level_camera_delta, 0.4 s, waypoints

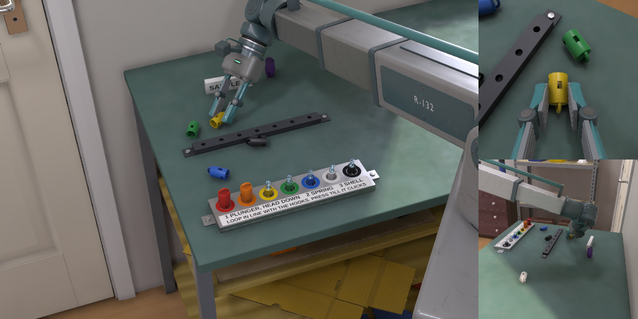R -86 1039 1295, -44 71 -55, -78 0 62, 21. Base. Camera 1059, -3 67 74, 100 5 0

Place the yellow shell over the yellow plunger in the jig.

R523429430528508455479 B500500500
